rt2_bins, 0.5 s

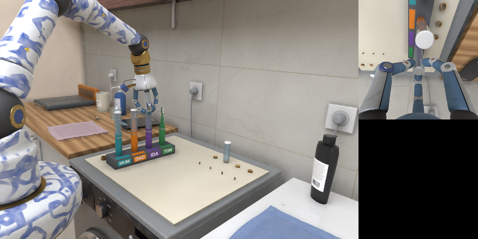R 585 191 197, 18 1 -98, 45 89 9, 18, tips 0 -16 144, 15 9 145, -15 9 144. Base. Camera -27 -634 441, 66 70 -26, 73 -68 3

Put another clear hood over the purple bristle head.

0 128 128 129 128 128 128 199 128 99 143 163 148 152 95 147 150 128 128 128
